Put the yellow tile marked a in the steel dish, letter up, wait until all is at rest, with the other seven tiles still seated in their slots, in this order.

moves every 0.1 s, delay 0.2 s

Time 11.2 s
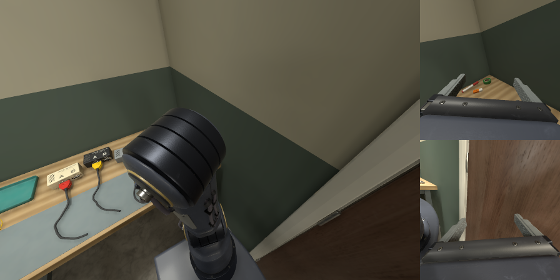C543 R593636201530507595593474472110e567555144 L454599366497507600596529501110e491533279

hold
L499502499499499499500
L498505496497498498500
L496510491493496496500
L494516486490494493500
L493519483488493492500
L493520482487493492500
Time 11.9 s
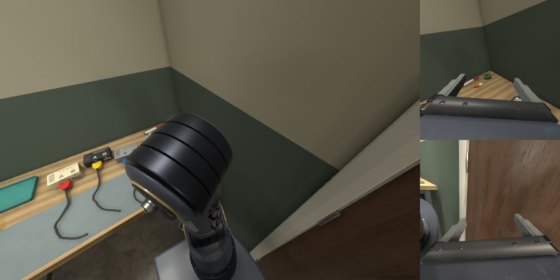C543 R593636201530507595593474472110e567555144 L452603364493514599597524503110e493533276

L493520482486494491500
L493520482487494491500
L493520482487493492500
L494520482487493492500
L494519482487493492500
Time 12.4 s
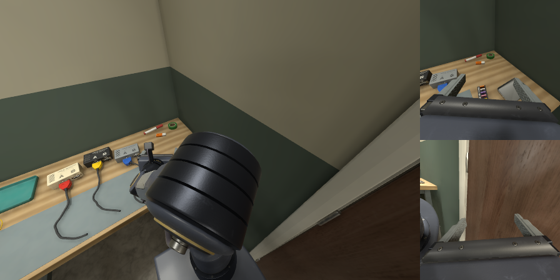C543 R593637201530507595593474472110e567555144 L449613353485539591599510512110e500534269

L493518483488493493500
L495513487491495494500
L497509491493496496500
L498505496496498498500
L499502499
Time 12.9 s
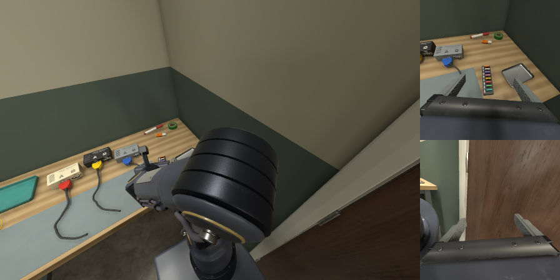C543 R593637201530507595593474472110e567555144 L446622345482558579598501522110e505534271

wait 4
L500500501
L500500502
hold
hold
L500501501500500500493
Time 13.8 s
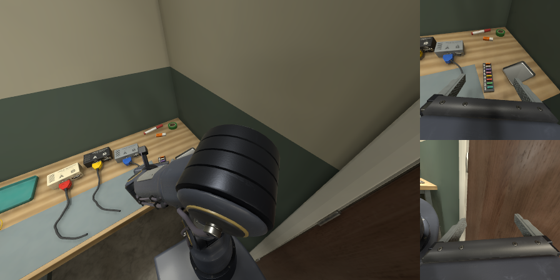C543 R593637201530507595593474472110e567555144 L446623344482560578597500523110e506534272

L499503504500499500500
L498507509500497500460
L497513515499495499460
L497518519499493499460e480496522
L497521518499493500460
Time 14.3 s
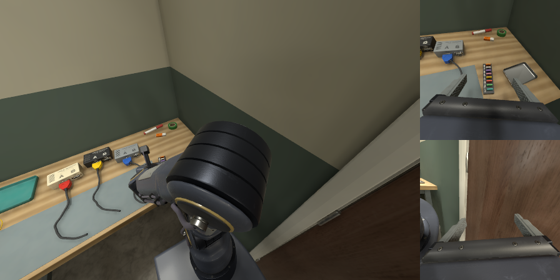C543 R593637201530507595593474472110e567555144 L445625347479560577597500526097e504533273

L497521514499494500470
L497516510500496500500
L498510505500497500500
L499504502
hold
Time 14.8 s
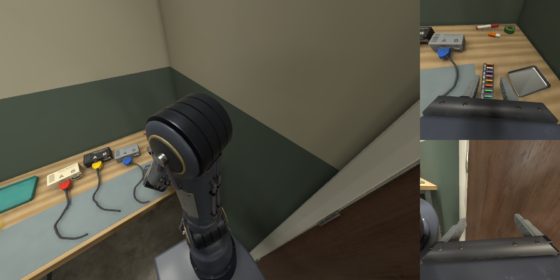C543 R593637201530507595593474473110e567555144 L444635354472561574594500535046e494532288

hold
hold
L498504505500500500495
L496509509500500500489
L496513511
L496515510500500500493
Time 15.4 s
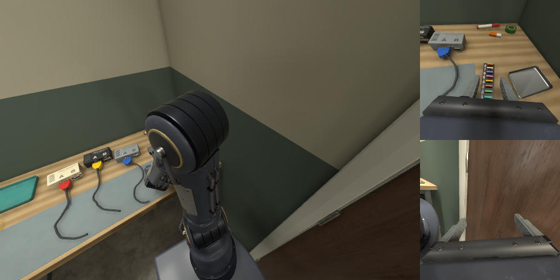C543 R593637201530507595593474472110e567555144 L443637356472562573593500536045e491533295

L497515507
L498513505
L499509503
L500506502
hold
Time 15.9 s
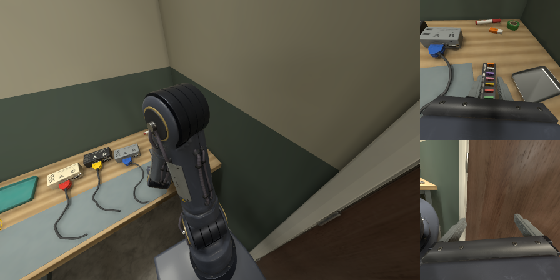C543 R593637201530507595593474473110e567555144 L441644360472562573593500536032e486535306

L500501500
hold
L500500500500500500484
hold
hold
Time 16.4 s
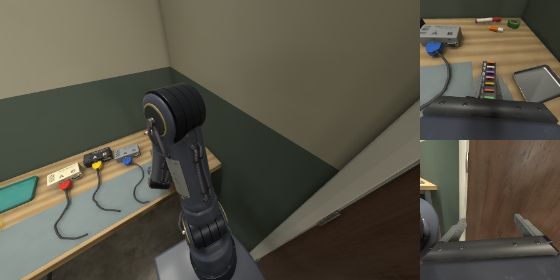C543 R593637201530507595593474472110e567555144 L441645360472562574593500536032e484536309

hold
hold
hold
L500500500500500500496
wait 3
L499497500500500500507
L499492500
L500487500
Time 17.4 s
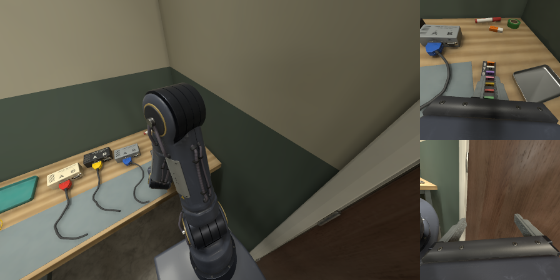C543 R593637201530507595593474472110e567555144 L441645360472562574593500536019e484536309

L502482501499499500500
L509478505496498498500
L518476509492496496500
L529481514488494494500
L537489518486493493500
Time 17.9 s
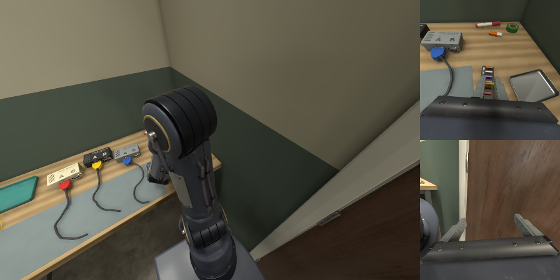C543 R593637201530507595593474472110e567555144 L443638361471564572593500537019e490533294

L540499519485493493500e481502495
L541506518485493492500e481502516
L537513516486493492500
L530519513487494493500
L518519508491496496500
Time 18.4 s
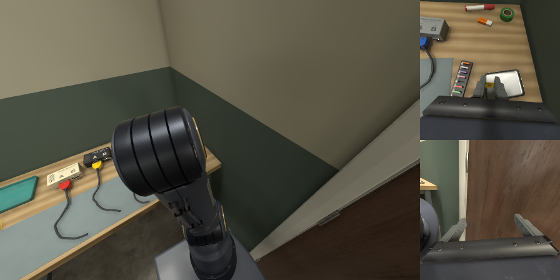C543 R593636201530507595593474472110e567555144 L462633370473582550587499549019e486533283

L508515504495498498500
L502508501498499498500
hold
L500500500
hold
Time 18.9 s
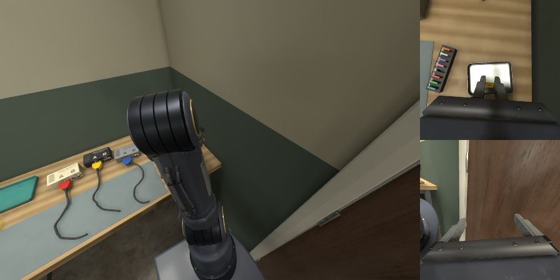C543 R593637201530507595593474473110e567555144 L471641374476591535583500555019e484534297

L500501500
L499506500
L499510500
L500512500
L500512500
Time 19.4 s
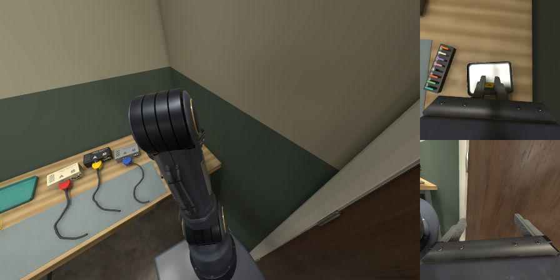C543 R593637201530507595593474472110e567555144 L471643374477591535583500555019e484534298

L498509502
L497506505
L496506505
L497507505500501500507
L498506503
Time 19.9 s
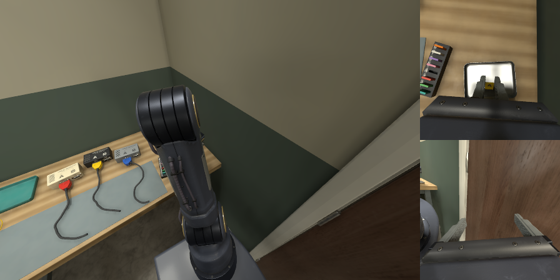C543 R593637201530507595593474472110e567555144 L471647375477591535583500555020e484535303

L498504502
hold
L499501500
hold
hold
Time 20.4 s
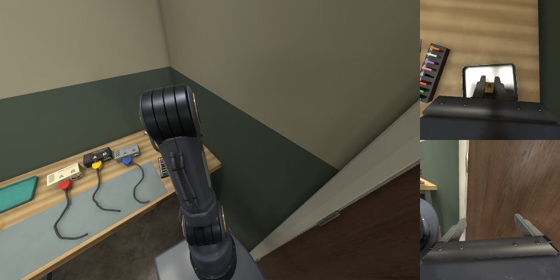C543 R593637201530507595593474472110e567555144 L470649377477591535584500555019e483536306

hold
hold
L500500500500500501517
hold
L500501500500500500500
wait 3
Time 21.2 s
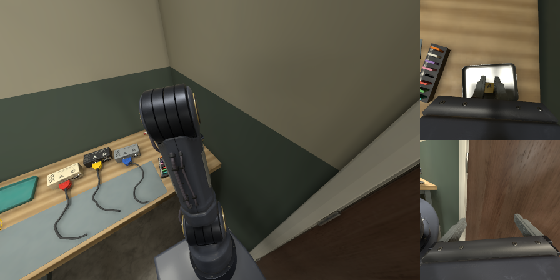C543 R593637201530507595593474472110e567555144 L470650376477591535584500555029e484536307

L500495500
L500489500
L500481499503500502511
L500472499508500505500
L502467497511500507529
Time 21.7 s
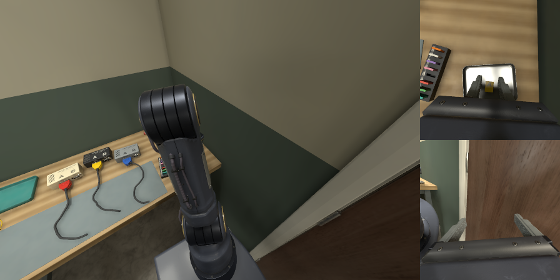C543 R593637201530507595593474472110e567555144 L470647376476590536584500555036e484535302

L504464493513500508500
L507464489512500508521
L510464484512500508500e511500452
L510471484509500506507e510502458
L507481488506499504500e506503471
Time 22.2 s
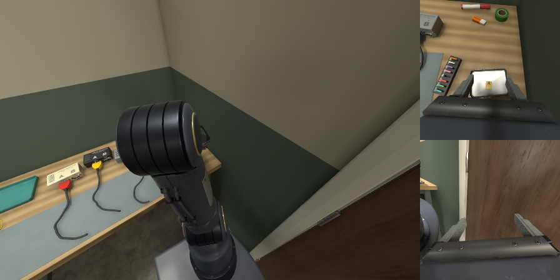C543 R593637201530507595593474472110e567555144 L472630373466578552584500555079e486533284

L505490494503500502500
L502496498
L500500500500500500500
hold
hold
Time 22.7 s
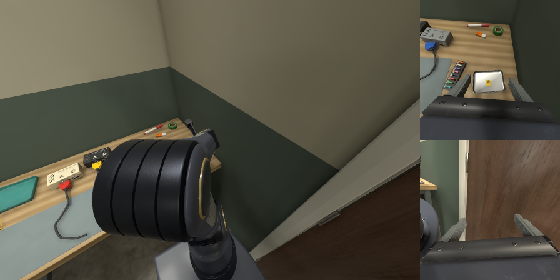C543 R593636201530507595593474472110e567555144 L476620368461570560584500555086e488534270

hold
hold
hold
hold
hold
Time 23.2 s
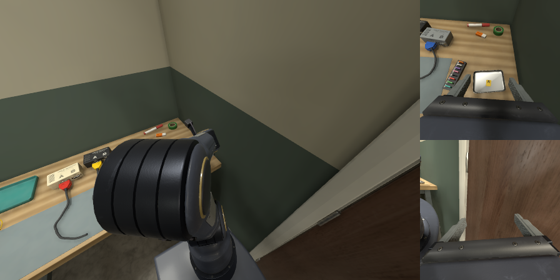C543 R593636201530507595593474472110e567555144 L475621368461570560584500555086e488534270

hold
hold
hold
hold
hold
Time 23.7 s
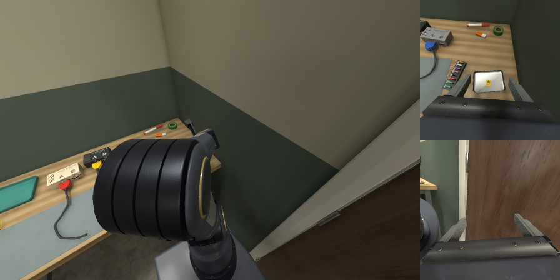C543 R593637201530507595593474472110e567555144 L475621368461570560584500555086e488534271

hold
hold
hold
hold
hold
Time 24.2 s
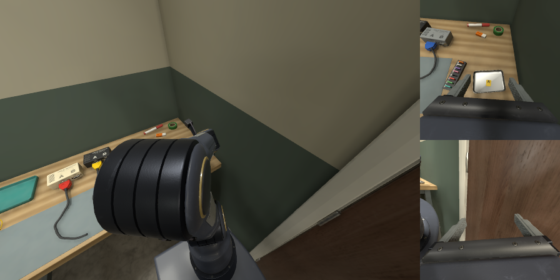C543 R593637201530507595593474472110e567555144 L475621368461570560584500555086e488534271

hold
hold
hold
hold
hold
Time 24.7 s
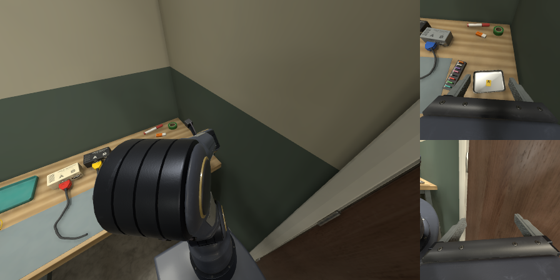C543 R593637201530507595593474472110e567555144 L475621368461570560584500555086e488534271

hold
hold
hold
hold
hold
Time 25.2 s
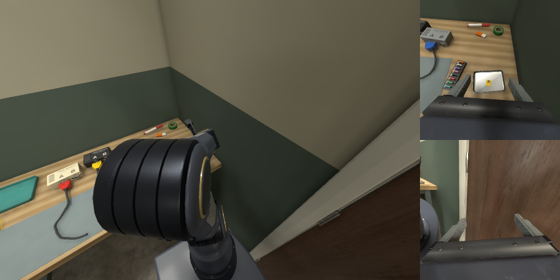C543 R593637201530507595593474472110e567555144 L475621368461570560584500555086e488534271

done
